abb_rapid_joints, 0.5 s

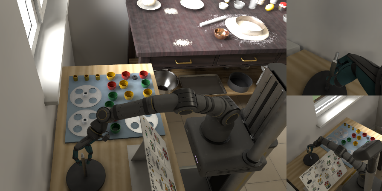R joints -16 54 -27 68 78 44 -37, 673 114 128, -3 52 -85, 100 4 -1, 16, tips 13 24 104, 18 52 105, 4 53 105. Torso joints 560. Base. Camera 587 669 1095, -16 -68 -72, -99 15 8
MoveAbsJ [-16.1,53.9,-27.4,67.6,78.1,43.6,-37.3], vmax, fine, tool0;
g_MoveTo 15.9;
Set_thumb [13.2,24.0,104.1];
Set_index [17.7,52.5,105.2];
Set_middle [3.6,52.7,104.9];
Set_torso [560.2];
Set_base [0.0,0.0,0.0];

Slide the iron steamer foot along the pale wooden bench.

g_MoveTo 7.3;
Set_thumb [12.8,32.5,104.2];
Set_index [17.8,51.9,105.7];
Set_middle [3.5,51.8,106.1];
Set_base [0.1,0.0,0.0];
